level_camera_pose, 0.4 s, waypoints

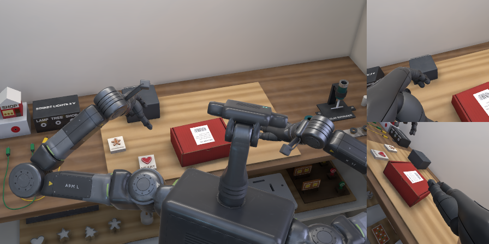R 252 1050 1033, -17 97 18, -64 -25 72, 30, tips 55 104 74, 27 143 97, 4 154 102, -18 145 98, -40 123 85. L -118 984 1105, 48 87 14, 28 0 -96, 80, tips 15 1 124, 24 -94 126, 6 -94 125, -10 -41 66, -22 -40 59. Base. Camera 1986, 0 67 74, 100 0 0
R563763508483597518436475572030t500500500i500500500m500500500r500500500l500500500 L471746526548587514528500404080t500500500i500500500m500500500r500500500l500500500 B500500500

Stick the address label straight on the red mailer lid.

R564762508484597518436476573030m500500499 Ll500500499
